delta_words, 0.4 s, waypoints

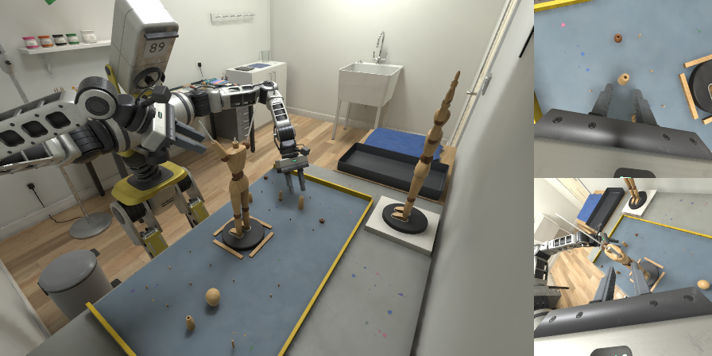R -161 261 546, 68 62 40, 22 34 -91, 28. L 103 564 775, 20 87 -45, -91 0 -41, 36. Base. Camera 643, -1 55 83, 100 2 0

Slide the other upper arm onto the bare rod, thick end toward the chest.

R right 0 L right 13 down 53 near 28 tipaway 0 B500500500
